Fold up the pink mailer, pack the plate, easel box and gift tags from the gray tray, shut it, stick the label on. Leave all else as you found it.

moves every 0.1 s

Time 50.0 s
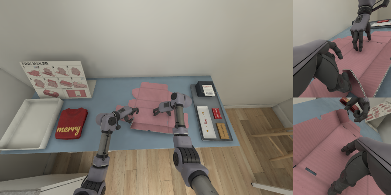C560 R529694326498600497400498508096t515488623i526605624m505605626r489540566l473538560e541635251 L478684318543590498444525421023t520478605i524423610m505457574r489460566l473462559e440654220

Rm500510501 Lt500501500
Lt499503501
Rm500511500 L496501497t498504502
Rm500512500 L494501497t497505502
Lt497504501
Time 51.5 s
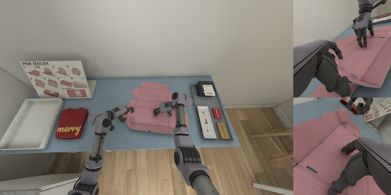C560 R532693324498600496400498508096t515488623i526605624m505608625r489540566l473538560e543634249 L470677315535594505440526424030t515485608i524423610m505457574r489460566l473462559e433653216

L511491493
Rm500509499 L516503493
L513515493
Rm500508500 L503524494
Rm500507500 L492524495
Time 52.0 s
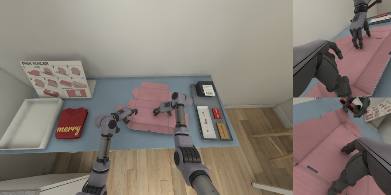C560 R532694324498600496400498508096t515488623i526605624m505609625r489540566l473538560e543634249 L476683313535594505440526424030t516485608i524423610m505457574r489460566l473462559e442654214

L483517495
Rm500506501 L480513494t500499500
Rm500506501 L481514492
Rm500506501 L485516490
Rm500506501 L489516489t499500500
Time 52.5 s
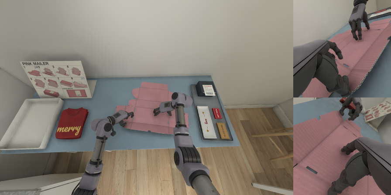C560 R532694324498600496400498508096t515488623i526605624m505608625r489540566l473538560e543634249 L469690311535594505440526424029t516484608i524423610m505457574r489460566l473462559e433654211

Rm500506501 L493514490
L495510492
Rm500505501 Lt499502500
L497503496
L499497499
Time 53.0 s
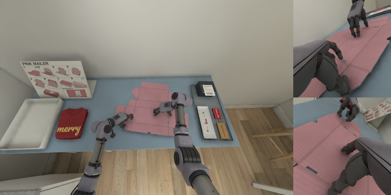C560 R532694324498600496400498508096t515488623i526605624m505608625r489540566l473538560e543634249 L468693309534594505440526424028t515483608i524423610m505457574r489460566l473462559e432653209

Rm500504502 L503486505t500503500
L505477503501500499500
L504476491502500499500t500501500
L504483478502500498500t500499500
L507492472502500497500
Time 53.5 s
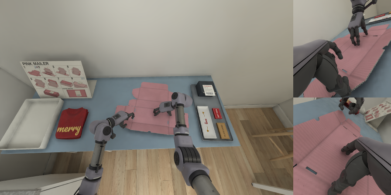C560 R531693324498600496400498508096t515488623i526605624m505607625r489540566l473538560e543634249 L472682306537593508441530425030t515485608i524423610m505457574r489460566l473462559e434654206

L511501470503500497500
Rm500505502 L513510472503500498500
L513516479503500497500
L511521491503500497500
Rm500504502 L507520502502500498500
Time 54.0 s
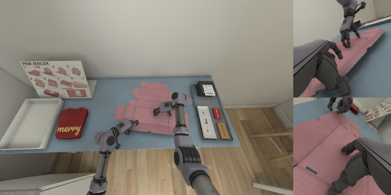C560 R531693324498600497400498508096t515488623i526605624m505607625r489540566l473538560e543634249 L480690297541590513443537427030t515485608i524423610m505457574r489460566l473462559e442652194

L503513511
L500506513
L498502506
Rm500504501
hold
hold
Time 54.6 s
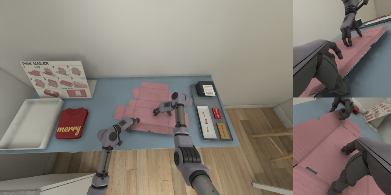C560 R531693324498600497400498508096t515488623i526605624m505607625r489540566l473538560e543634249 L481692302542590513443538427030t515485608i524423610m505457574r489460566l473462559e443653199

hold
L498501497
L499501498
hold
L498500497
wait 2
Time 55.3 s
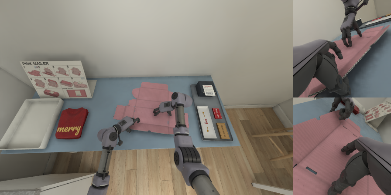C560 R531694324498600496400498508096t515488623i526605624m505607625r489540566l473538560e543634249 L481692302542590514443538427030t515485608i524423610m505457574r489460566l473462559e443653199

L498495501499500500500
Rm500503502 L498489505497499500500
L498487508495499500500t501500500
L499488510493498500500
L499490512493498499500
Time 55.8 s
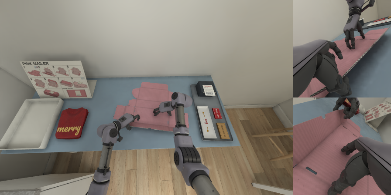C560 R531693324498600497400498508096t515488623i526605624m505607625r489540566l473538560e543634249 L481687306542590508444533424031t516486609i524423610m505457574r489460566l473462559e445654204

L499491513493498499500t500499499
L499493514493498499500
L499495513494498499500
L498497508496498500500t499497498
hold
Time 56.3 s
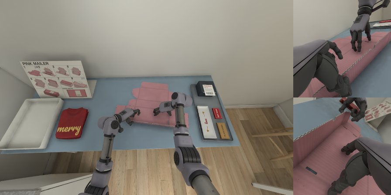C560 R531693324498600497400498508096t515488623i526605624m505607625r489540566l473538560e543634249 L482684313544590500448525418032t516487609i524423610m505457574r489460566l473462559e445654213

L499499499
Lt499497498
L498499501
L498498507t500497497
L499498513499501500500
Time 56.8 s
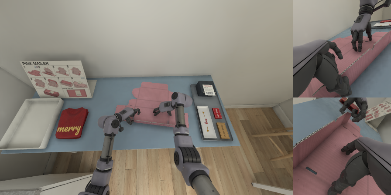C560 R531693324498600497400498508096t515488623i526605624m505607625r489540566l473538560e543634249 L482684314544590500448525418030t516485609i524423610m505457574r489460566l473462559e446654215

L500499516t499497497
L500502517
L502505516
L503509516t498498498
Rm500497503 L503512515
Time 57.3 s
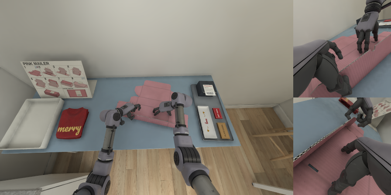C560 R531694324498600497400498509096t515488623i526605624m505612624r489540566l473538560e543634249 L482684322544590498448524418029t517484608i524423610m505457574r489460566l473462559e446652224

Rm500494503 L503513512t497498499
Rm500490504 L503510506t496498499
Rm500487504
Rm500485504
Rm500483504 Lt495498499
